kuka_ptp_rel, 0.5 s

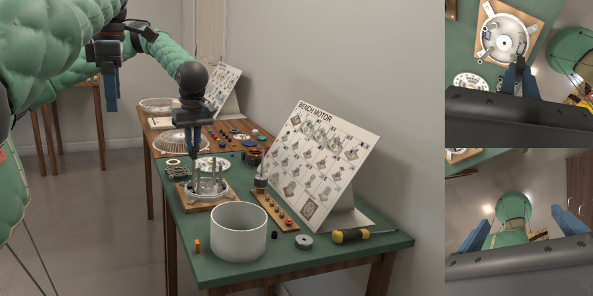R joints 127 54 -86 132 -51 100 -98, 453 -184 369, 0 0 -100, 0 -100 0, 110. L joints 115 32 -105 115 108 -80 1, 650 22 170, 0 0 -100, -98 -22 0, 13. Torso joints 515. Camera 511 -947 540, 21 91 -35, 98 -22 3

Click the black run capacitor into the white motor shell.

R: PTP_REL {A1 -0.04, A2 0.01, A3 -0.02, A4 0.08, A5 -0.05, A6 -0.06, A7 0.03}
L: PTP_REL {A1 -3.46, A2 -0.58, A3 -2.54, A4 1.59, A5 -4.85, A6 3.33, A7 -3.83}
L: GRIP(0.3)
SET_torso({t1 0.9})
